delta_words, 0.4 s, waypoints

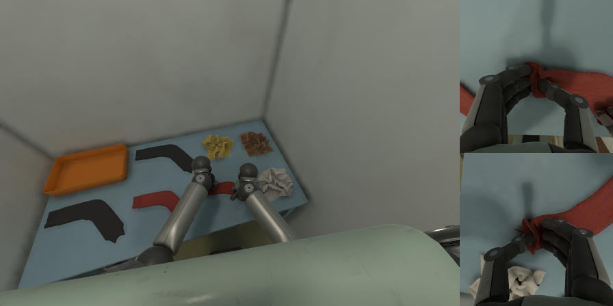R 69 808 322, -1 100 2, -78 -2 63, 14, tips 0 -14 141, 23 18 144, 0 18 144, -23 18 145. L -116 808 350, -1 100 -1, 97 1 23, 14, tips 0 14 141, 23 -18 144, 0 -18 144, -23 -18 145. Base. Head -9 54. Camera 1625, 0 81 58, 100 0 0

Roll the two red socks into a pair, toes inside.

R left 3 down 2 away 3 tipaway 0 open 18t500487505i500506503m500505502r500506503 L right 5 down 3 tipaway 0 open 17t500513504i500495502m500495502r500495502 B500500500
